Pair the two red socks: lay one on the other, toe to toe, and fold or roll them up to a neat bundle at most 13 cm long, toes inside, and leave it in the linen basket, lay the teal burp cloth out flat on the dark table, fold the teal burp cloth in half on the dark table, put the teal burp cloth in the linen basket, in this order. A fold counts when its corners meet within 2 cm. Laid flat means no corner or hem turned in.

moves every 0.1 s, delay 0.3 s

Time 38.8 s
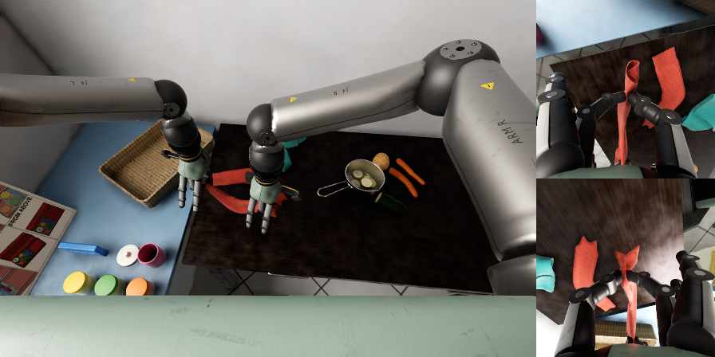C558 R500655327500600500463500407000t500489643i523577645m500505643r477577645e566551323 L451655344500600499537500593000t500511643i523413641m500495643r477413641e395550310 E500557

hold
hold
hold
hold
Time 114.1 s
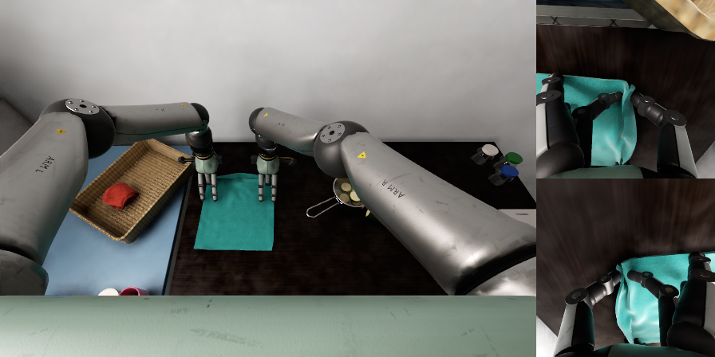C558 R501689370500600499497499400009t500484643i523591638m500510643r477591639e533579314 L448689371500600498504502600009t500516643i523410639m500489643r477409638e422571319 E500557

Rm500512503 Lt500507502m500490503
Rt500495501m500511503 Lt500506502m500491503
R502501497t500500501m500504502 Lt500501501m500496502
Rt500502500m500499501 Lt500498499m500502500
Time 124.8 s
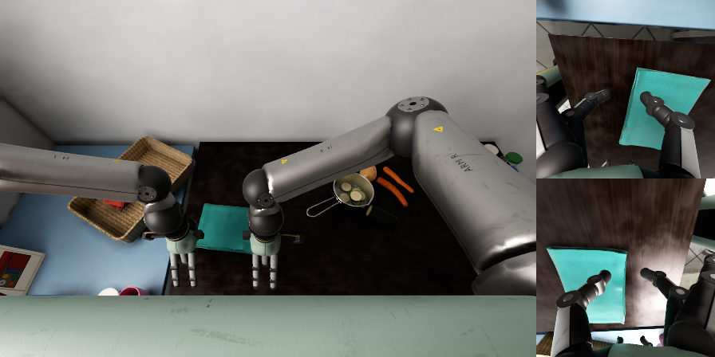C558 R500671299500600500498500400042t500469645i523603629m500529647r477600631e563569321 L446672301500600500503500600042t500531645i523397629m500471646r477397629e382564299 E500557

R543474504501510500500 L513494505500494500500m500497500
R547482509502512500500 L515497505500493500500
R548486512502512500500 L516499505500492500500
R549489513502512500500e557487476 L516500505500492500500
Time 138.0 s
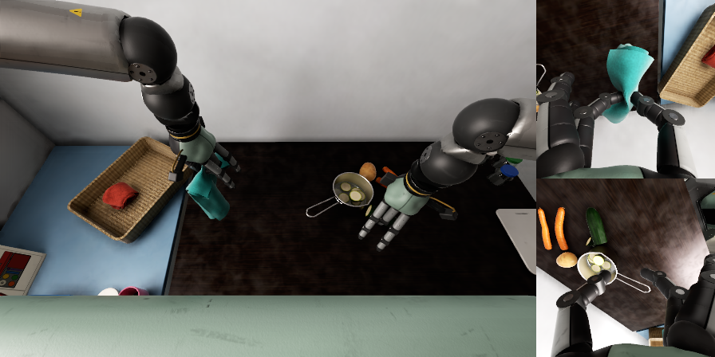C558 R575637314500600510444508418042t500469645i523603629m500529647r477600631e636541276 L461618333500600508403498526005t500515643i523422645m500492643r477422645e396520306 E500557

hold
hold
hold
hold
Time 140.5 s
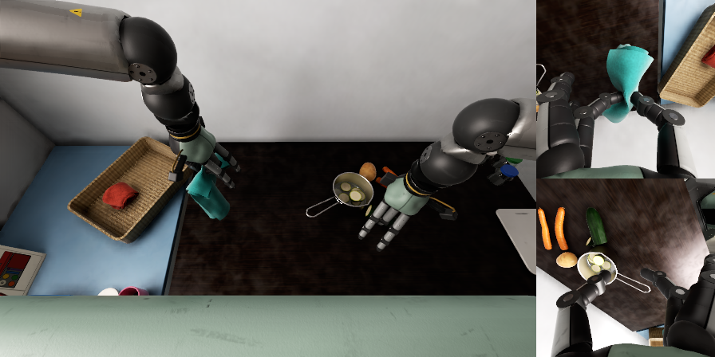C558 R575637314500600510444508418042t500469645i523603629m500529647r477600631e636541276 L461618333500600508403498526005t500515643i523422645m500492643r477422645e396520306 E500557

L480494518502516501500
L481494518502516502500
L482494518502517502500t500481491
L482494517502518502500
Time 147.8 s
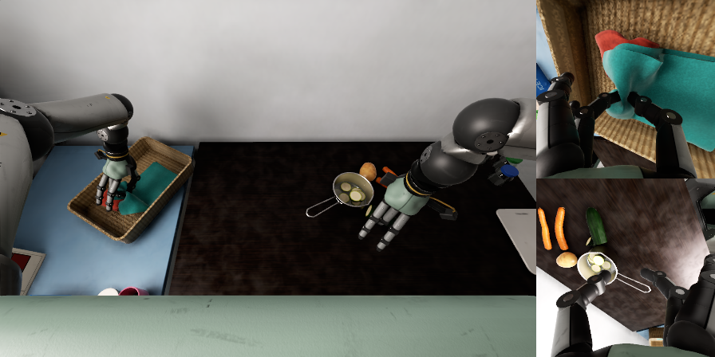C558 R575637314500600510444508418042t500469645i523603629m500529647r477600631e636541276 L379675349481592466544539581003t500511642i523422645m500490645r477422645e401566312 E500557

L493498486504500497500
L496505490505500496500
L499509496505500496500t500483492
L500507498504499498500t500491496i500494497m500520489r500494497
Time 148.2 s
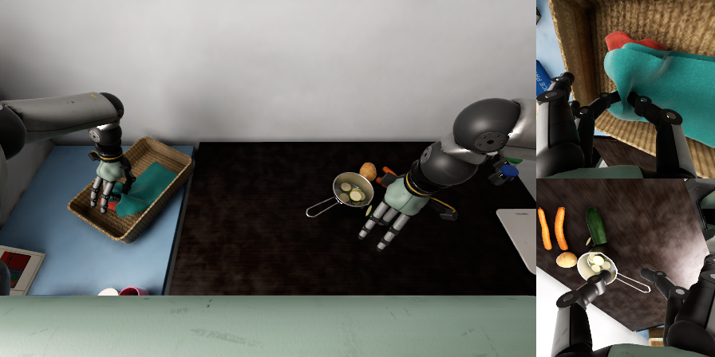C558 R575637314500600510444508418042t500469645i523603629m500529647r477600631e636541276 L377673345482593468545536582003t500511642i523422645m500490645r477422645e395562309 E500557

L500502499503500499500t500506501i500486492m500499498r500484491
L500499498502500499500t500517502i500482489m500484501r500482489
L500499497502500499500t500519502i500484489m500482501r500487491
L499499497502500499500t500517501i500488491m500483501r500489492e494503494
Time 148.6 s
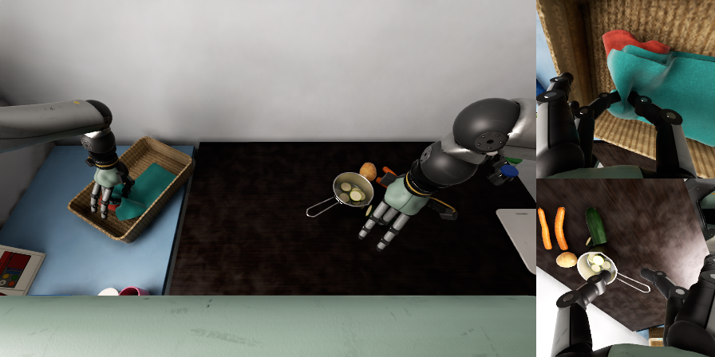C558 R575637314500600510444508418042t500469645i523603629m500529647r477600631e637541276 L377676344486596474546529584004t500512643i523419644m500489646r477419643e387561304 E500557

L499499497502500499500t500508501m500493501e494505495
L499500497t500502500i500496497m500499500r500495496
L499500498502500499500
L500500498502500499500t500499500
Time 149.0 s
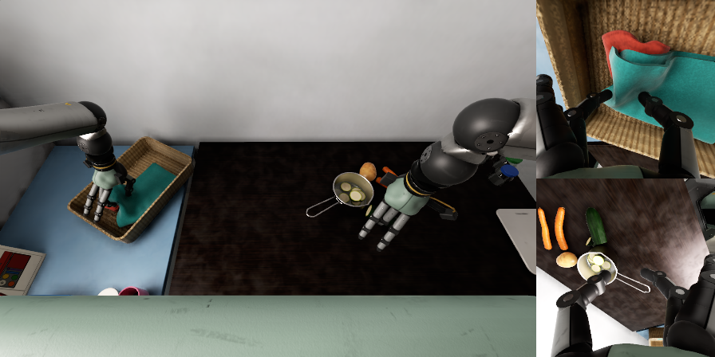C558 R575637314500600510444508418042t500469645i523603629m500529647r477600631e636541276 L376676343487597477546526585040t500530645i523400631m500471646r477400631e384560301 E500557

L500499498502500499500
L500499498502500499500
L500499498502500499500
L499499498502500499500
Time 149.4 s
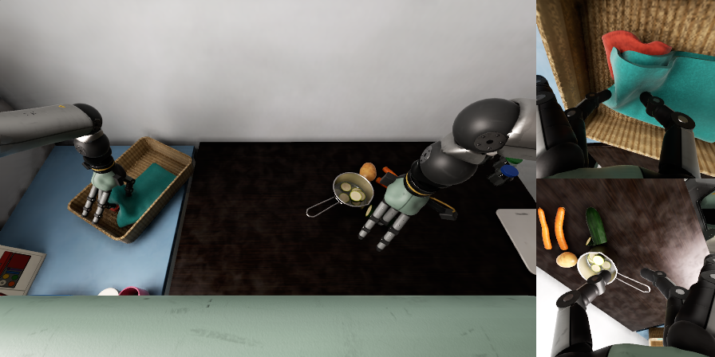C558 R575637314500600510444508418042t500469645i523603629m500529647r477600631e636541276 L376676343489597479547523585041t500530645i523397629m500471647r477398630e381561299 E500557

L499498497
L498491494501500499500
L496482491
L497472493503500498500
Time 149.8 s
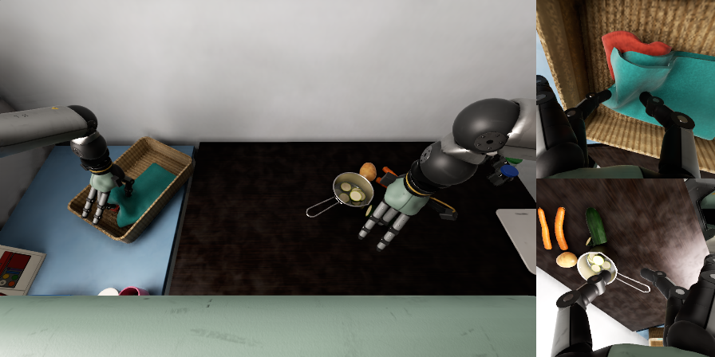C558 R575637314500600510444508418042t500469645i523603629m500529647r477600631e637541276 L376676342490598482547520586041t500530645i523397629m500472647r477398630e379560297 E500557

L500464497505500497500
L501461499505500497500
L501463501505500498500
L500478500
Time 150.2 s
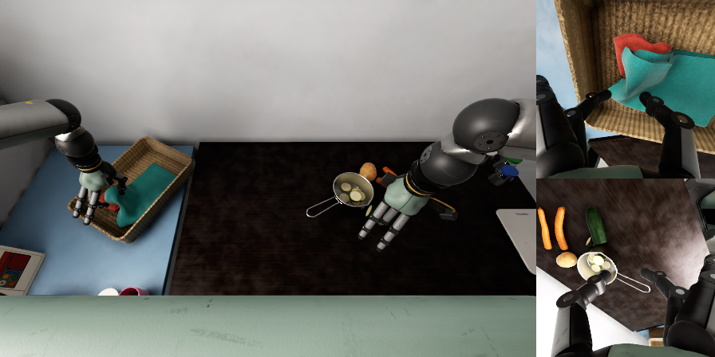C558 R575637314500600510444508418042t500469645i523603629m500529647r477600631e637541276 L375667340492599486548516586040t500530645i523397629m500472647r477398630e373555291 E500557

L501491500501500499500
hold
hold
L503500506500492499500
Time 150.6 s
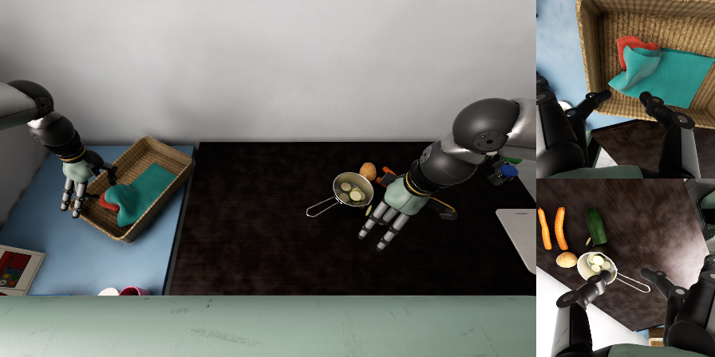C558 R575637314500600510444508418042t500469645i523603629m500529647r477600631e637541276 L375655341495599491548510587040t500530645i523397629m500472647r477398630e367549283 E500557

L506501513501485498500
L508501516502482498500
L508501516502482498500
L508500516502482498500
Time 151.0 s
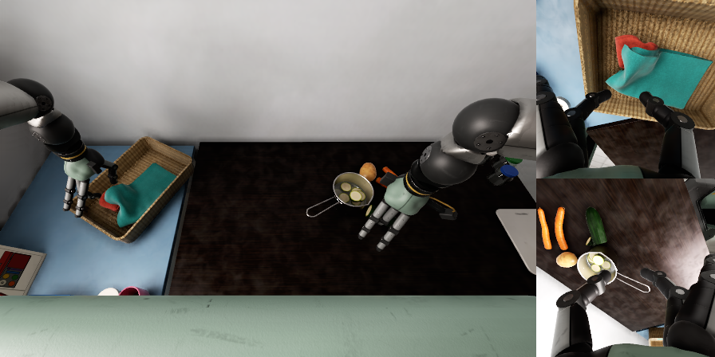C558 R575637314500600510444508418042t500469645i523603629m500529647r477600631e637541276 L376655343497600491541509591040t500530645i523397629m500472647r477398630e368550284 E500557

L508501515502482498500
L508501515502482498500
L508500516502482498500
L508500516503482498500
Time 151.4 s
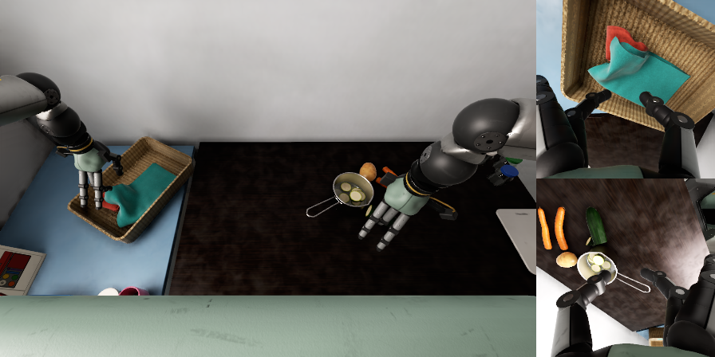C558 R575637314500600510444508418042t500469645i523603629m500529647r477600631e637541276 L379656350502600494515506599040t500530645i523397629m500472647r477398630e371552288 E500557

L508501516503482498500
L508502515502482498500
L507502515502482498500
L507503515502482498500
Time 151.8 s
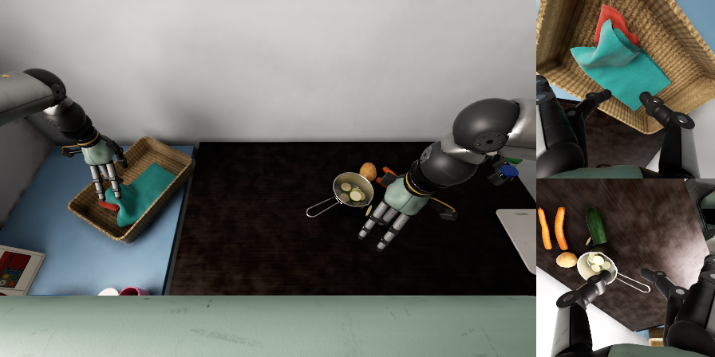C558 R575637314500600510444508418042t500469645i523603629m500529647r477600631e636541276 L383657358507600498487503599040t500530645i523397629m500472647r477398630e374554291 E500557

L508506515502483498500
L510512518502483498500
L512520522502483498500
L514527523502484498500
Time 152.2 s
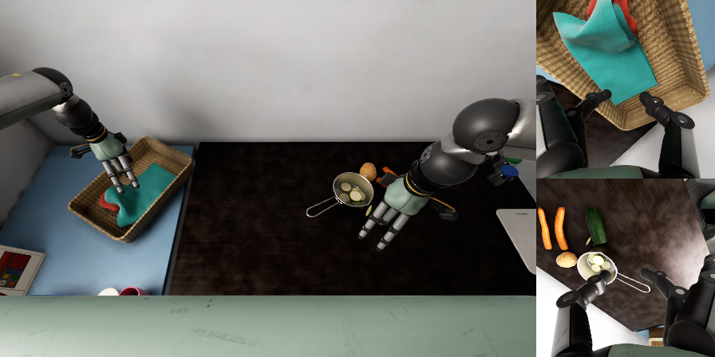C558 R575637314500600510444508418042t500469645i523603629m500529647r477600631e637541276 L386658365510599503461501592040t500530645i523397629m500472647r477398630e376557295 E500557

L513531521502485499500
L509532515502489499500
L505532508502494500500
L502528502
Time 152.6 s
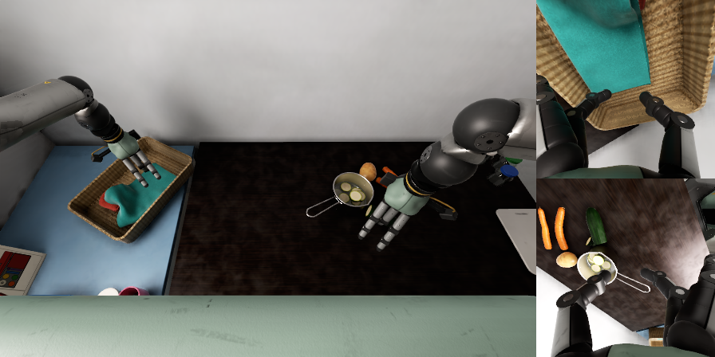C558 R575637314500600510444508418042t500469645i523603629m500529647r477600631e637541276 L391668375512599507440501580040t500530645i523397629m500472647r477398630e384564301 E500557

L501524499
L500519499
L500513499
L500506499
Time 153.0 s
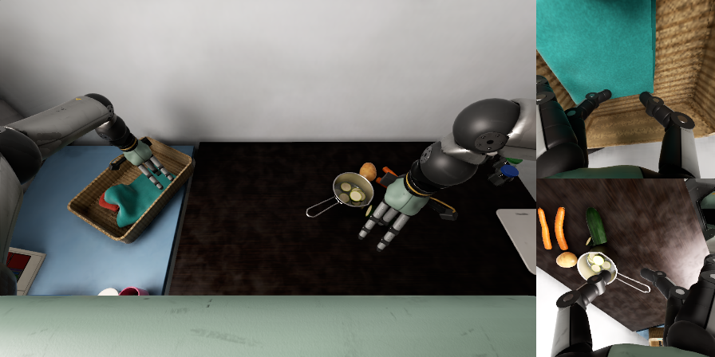C558 R575637314500600510444508418042t500469645i523603629m500529647r477600631e636541276 L393682379511599510433500574040t500530645i523397629m500472647r477398630e394573306 E500557

L500503498500500500500
hold
Lt500498500m500503500r500499499
Lt500495499i500503503m500508499r500502502
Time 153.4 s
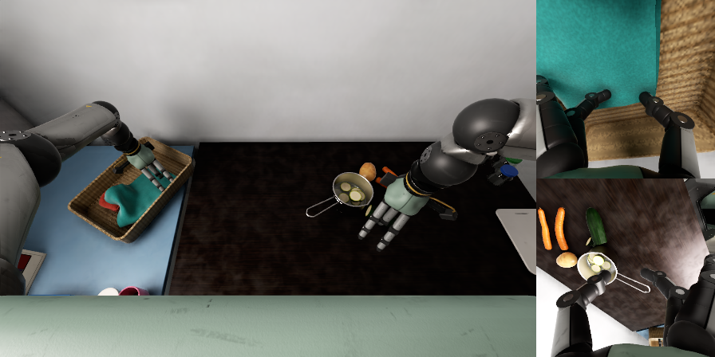C558 R575637314500600510444508418042t500469645i523603629m500529647r477600631e636541276 L393686380511599510433500574040t500529645i523397629m500471646r477398630e398577308 E500557

Li500506505r500505504
Li500507506r500506505
Lt500497500i500506505m500503500r500505504
Lm500501500
L501501497t500499501i500501500m500499501r500500499
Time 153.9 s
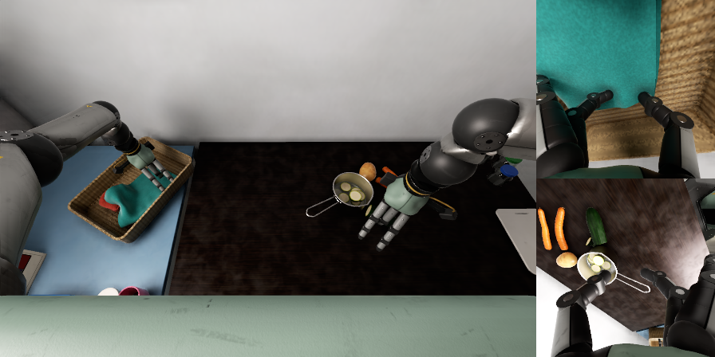C558 R575637314500600510444508418042t500469645i523603629m500529647r477600631e636541276 L393686380511599510433500574034t500527644i523400632m500476645r477401632e399578308 E500557

L501500498i500498498r500498498
L503500501500500499500i500496497r500499499
L504501504501500498500i500494495r500499499e509502505
L505501505501500498500i500494495r500499499e511502505
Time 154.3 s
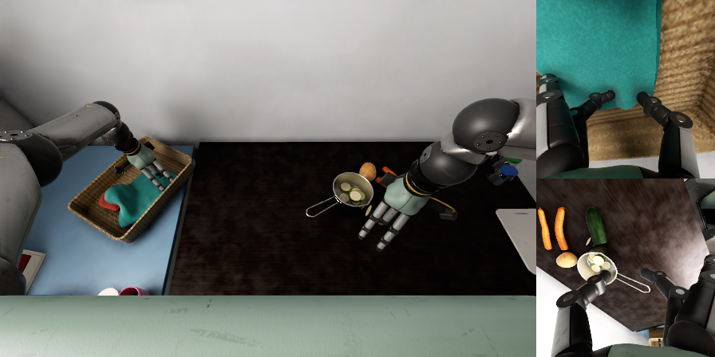C558 R575637314500600510444508418042t500469645i523603629m500529647r477600631e636541276 L393686380511599510433500574031t500526644i523406636m500477645r477406636e399578308 E500557

L505500504501500499500i500495496r500497498e511504504
Li500495496r500497498e509504503
Lr500498498
L501501498r500499499
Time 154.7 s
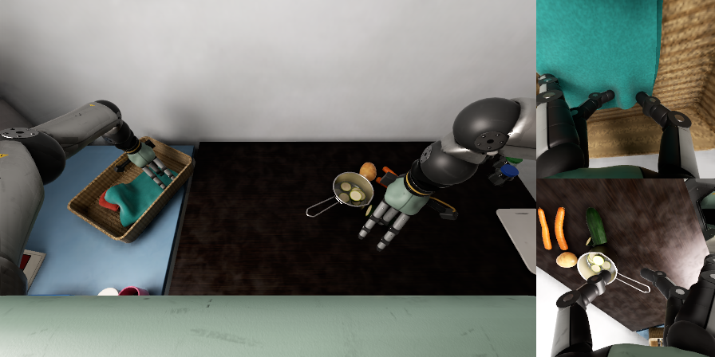C558 R575637314500600510444508418042t500469645i523603629m500529647r477600631e636541276 L394686382513599511433500574030t500524644i523404635m500476646r477404635e400577309 E500557

Lm500499501r500498499
Li500499499
L502501499500500499500t500501501r500499499
L503501502501500499500t500504501i500499499m500497501r500499499
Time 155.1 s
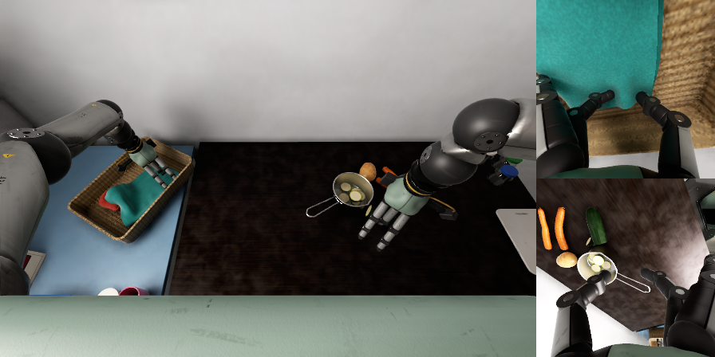C558 R575637314500600510444508418042t500469645i523603629m500529647r477600631e636541276 L395686383513598512433500574030t500524644i523400631m500476646r477401632e402578309 E500557

L505501505501501498500t500507501i500497497m500494501r500498498
L506501506501501498500t500509500m500493500r500498498
L506501506502500498500t500509500m500493500
L505502505t500508500i500496496m500494500
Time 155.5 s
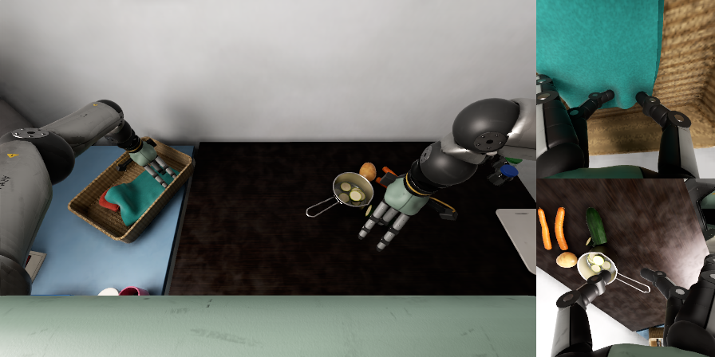C558 R575637314500600510444508418042t500469645i523603629m500529647r477600631e636541276 L395686383514598512433500574031t500524644i523400632m500476646r477400631e403578310 E500557

L504498504501500499500m500495501
L503490500501500499500t500506501i500497498
L500481494m500496501
L496470491m500498500
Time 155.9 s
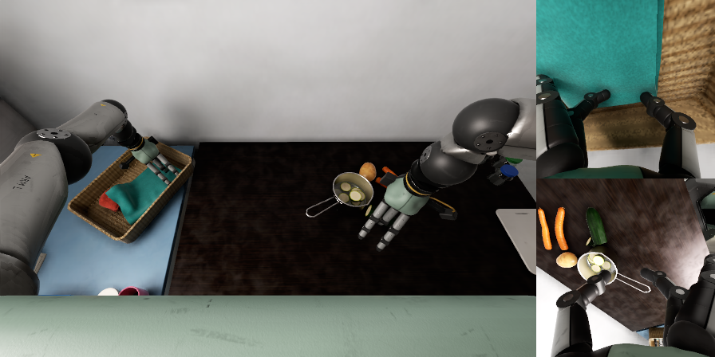C558 R575637314500600510444508418042t500469645i523603629m500529647r477600631e636541276 L397686387516598514433500574044t500531644i523400632m500470646r477398629e410581312 E500557

L494464487t500496500i500501500m500506499r500501501
L494463485t500499500i500499499m500501500r500499500
L494466484500502500500t500498500i500499499m500502500
L493473483499506501500t500499500
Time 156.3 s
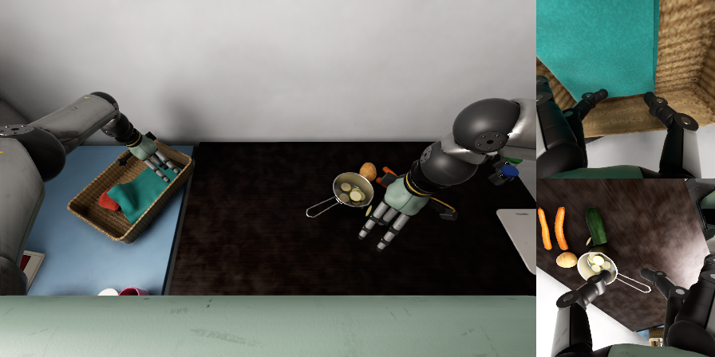C558 R575637314500600509444508418042t500469645i523603629m500529647r477600631e636541275 L397679386517597515433500574053t500536645i523398630m500466647r477398629e398575308 E500557

L491479481499510502500
L490485480499514504500t500499500
L490489480499516505500
L490492479498517505500
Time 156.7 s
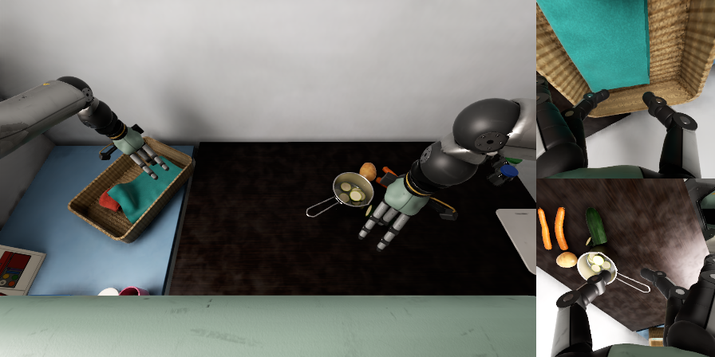C558 R575637314500600510444508418042t500469645i523603629m500529647r477600631e637541276 L394665380516598515436499577048t500534645i523398629m500469647r477398630e383566300 E500557

L490493478498517504500
L489493478499517504500
L489492478499517505500
L489493477499517505500
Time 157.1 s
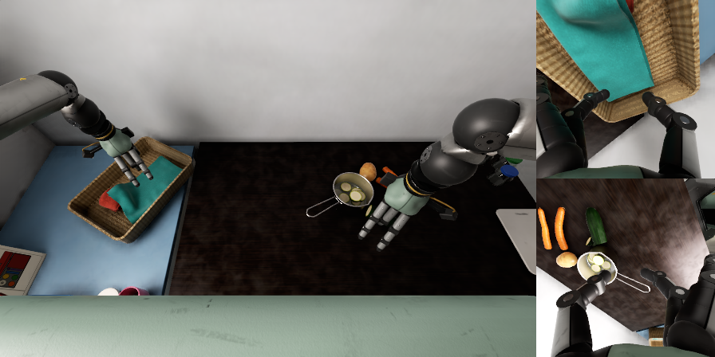C558 R575637314500600510444508418042t500469645i523603629m500529647r477600631e637541276 L389660371513599510455497589047t500534645i523398629m500469647r477399630e377561295 E500557

L490493479499517505500
L489494477499517505500
L491494481499514504500
L495496489499507502500
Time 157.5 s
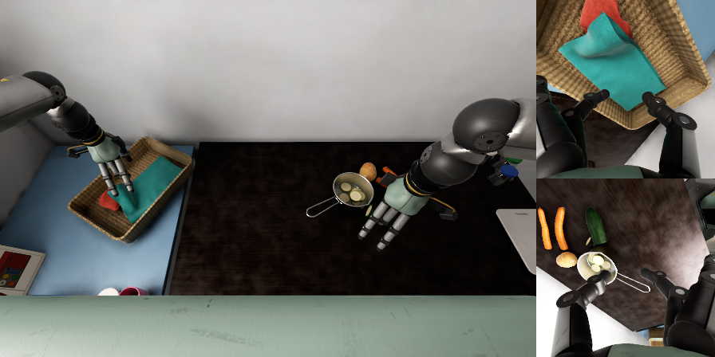C558 R575637314500600510444508418042t500469645i523603629m500529647r477600631e637541276 L384657362508600506480495598047t500534645i523398629m500469647r477399630e372557289 E500557

L499498497500502501500
hold
hold
L518495489501496500500
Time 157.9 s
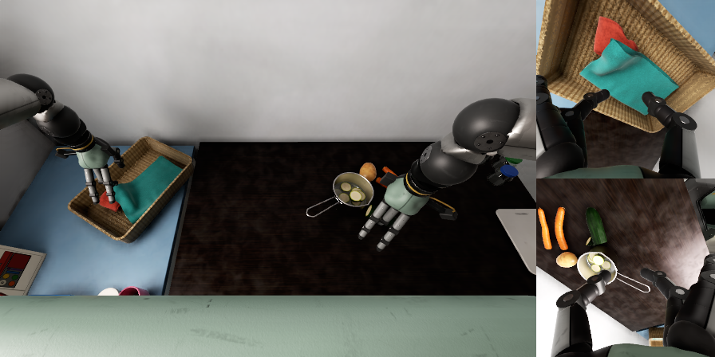C558 R575637314500600510444508418042t500469645i523603629m500529647r477600631e637541276 L380655355503600504500496600047t500534645i523398629m500469647r477399630e368555284 E500557

L536491479502492500500
L544489475502491500500e493495488
L544489475502491499500
L543489477502491499500
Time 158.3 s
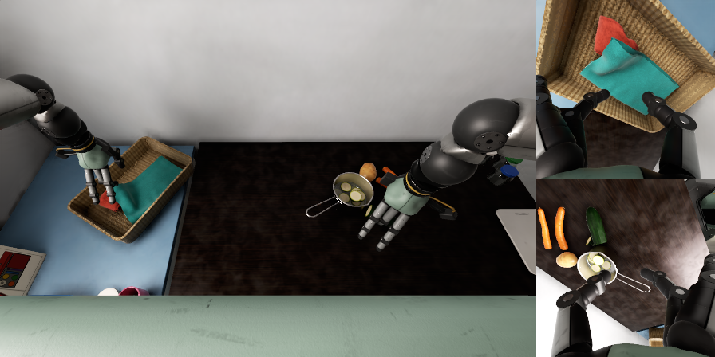C558 R575637314500600509444508418042t500469645i523603629m500529647r477600631e637541276 L383654353503600505498495600047t500534645i523398629m500469647r477399630e368555282 E500557

L542490477502492499500
L542491476502492499500
L542490476502491500500
L542490477502491500500
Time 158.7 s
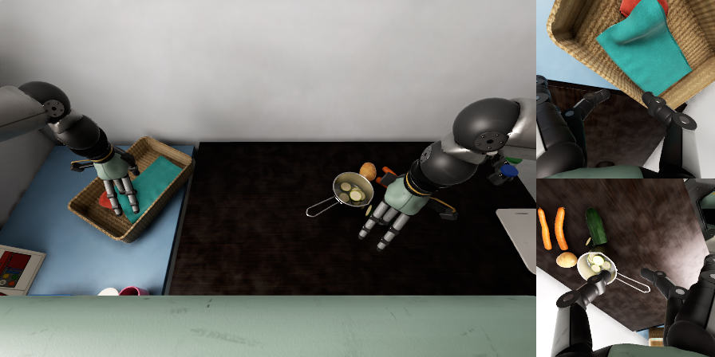C558 R575637314500600510444508418042t500469645i523603629m500529647r477600631e636541276 L402650343502600509484492598047t500534645i523398629m500469647r477399630e364553278 E500557

L543490476502492499500e509497516
L544490476502491499500e513488523
L540490478502492499500e518482527
L524494486501495500500e513487517
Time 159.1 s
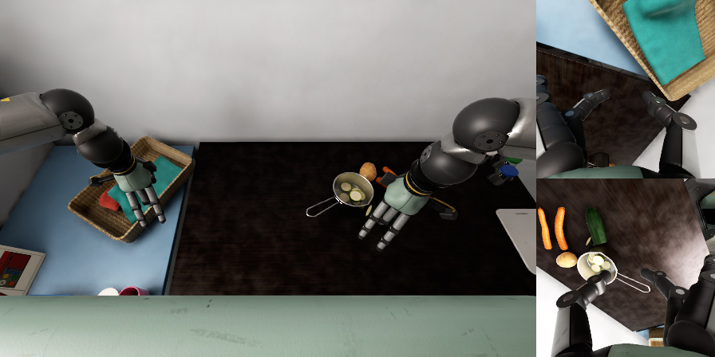C558 R575637314500600510444508418042t500469645i523603629m500529647r477600631e636541276 L420646333501599512471489595047t500534645i523398629m500469647r477399630e366554280 E500557

Re499500501 L507498494500498500500e505495507
hold
hold
hold
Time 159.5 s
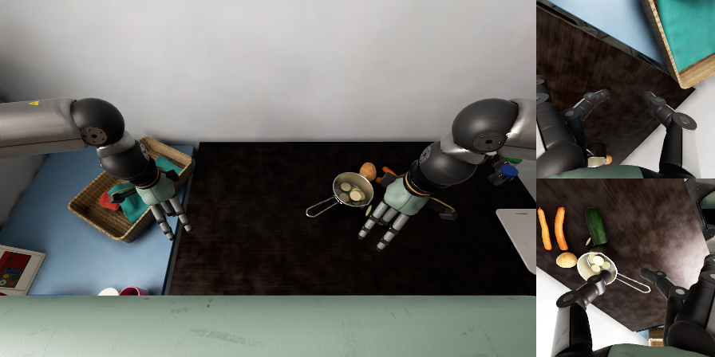C558 R575638314500600510444508418042t500469645i523603629m500529647r477600631e636541276 L435643325499599515461486591047t500534645i523398629m500469647r477399630e371549289 E500557

hold
hold
hold
L500499499
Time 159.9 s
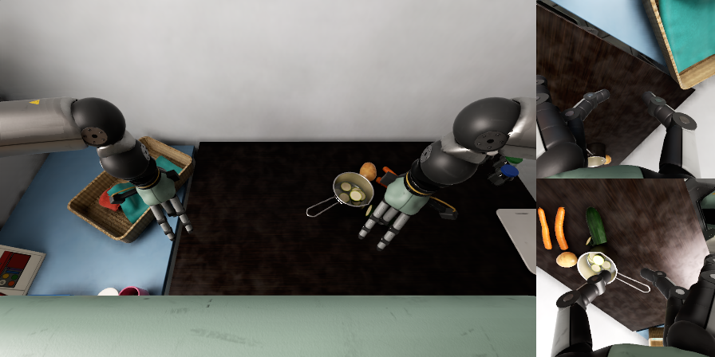C558 R575637314500600510444508418042t500469645i523603629m500529647r477600631e636541276 L436642324500599515461486591047t500534645i523398629m500469647r477399630e372548289 E500557

hold
hold
hold
hold
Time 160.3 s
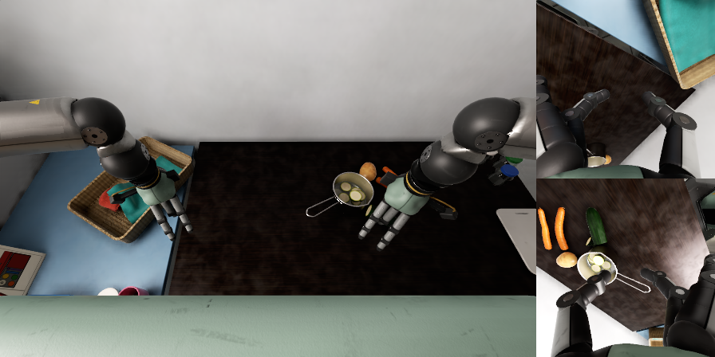C558 R575637314500600510444508418042t500469645i523603629m500529647r477600631e636541276 L436642324500599515461486591047t500534645i523398629m500469647r477399630e371548289 E500557

hold
hold
hold
hold
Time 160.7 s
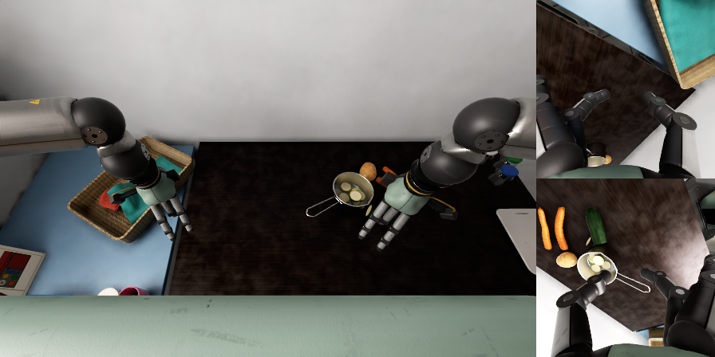C558 R575637314500600510444508418042t500469645i523603629m500529647r477600631e636541276 L436642324500599515461486591047t500534645i523398629m500469647r477399630e371548289 E500557

hold
